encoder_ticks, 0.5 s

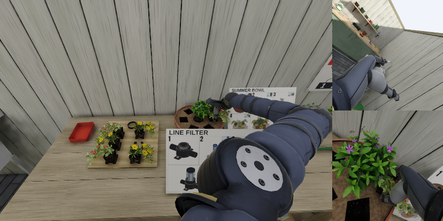R joints 103 116 -122 78 74 -34 29, 248 -786 122, 4 4 -100, 58 -82 0, 51, tips 14 14 124, 20 80 126, 4 81 125, -12 80 122, -28 78 109. L joints 31 24 4 142 15 -75 104, 521 242 552, 79 -61 6, -61 -79 -10, 96, tips 15 12 123, 21 -106 124, 4 -106 125, -13 -107 122, -28 -104 102. Torso joints 769. Base. Head -55 38. Camera 100 -71 693, 45 -64 -62, -82 -58 0
3222,3369,655,2932,2884,1665,2380,51,14,14,124,20,80,126,4,81,125,-12,80,122,-28,78,109,2400,2320,2098,3665,2221,1190,3233,96,15,12,123,21,-106,124,4,-106,125,-13,-107,122,-28,-104,102,769,0,0,2048,1423,2481

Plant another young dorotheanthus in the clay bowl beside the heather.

3222,3369,656,2932,2884,1665,2380,74,15,3,124,20,91,126,4,91,125,-13,92,122,-28,93,108,2400,2320,2098,3665,2221,1190,3233,96,15,12,123,21,-106,124,4,-106,125,-13,-107,122,-28,-104,102,769,0,0,2048,1425,2481
